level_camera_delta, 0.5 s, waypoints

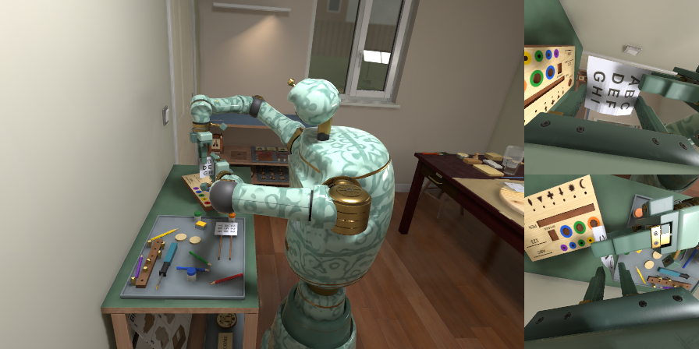R -209 480 1173, 1 100 0, 47 0 -88, 24. L -172 519 1197, -47 0 88, 1 -100 0, 83. Base. Camera 735, 3 41 91, 100 -6 0

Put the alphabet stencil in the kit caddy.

R500502500500500499476 L500500500500500500499 B500500500
